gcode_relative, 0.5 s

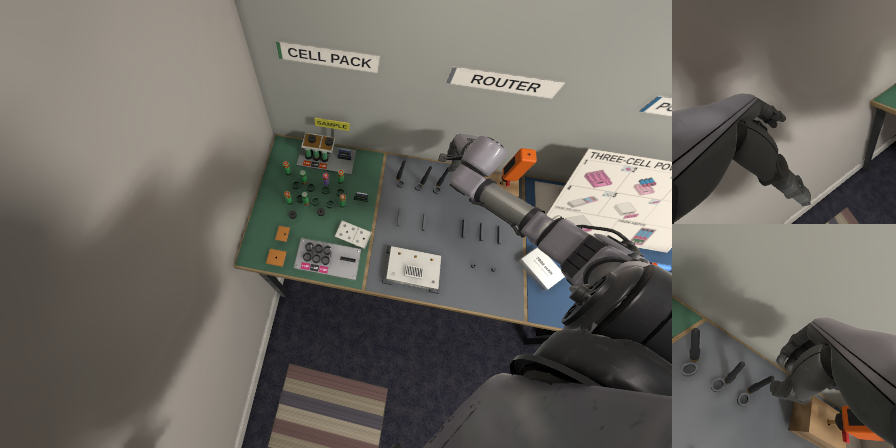R 363 -631 142, 0 0 -100, 61 -79 0, 26, tips 15 26 125, 22 67 125, 5 67 125, -11 40 66, -27 37 59. L 195 293 269, 22 -20 -96, -89 -45 -11, 96, tips 15 12 123, 26 -105 124, 5 -106 125, -16 -106 122, -40 -102 103. Base. Camera 202 -37 960, 27 -24 -93, -66 -75 0

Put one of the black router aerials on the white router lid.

T1 G91 G1 X0.3 Y0.0 Z-4.2 A0.0 B0.0 C0.0 S24.3
T1 M100 (thumb) 0.0 -1.2 0.8
T1 M100 (index) -0.2 -0.2 0.8
T1 M100 (middle) 0.0 -0.1 0.8
T1 M100 (ring) -0.1 1.0 0.1
T1 M100 (little) 0.0 0.0 1.1
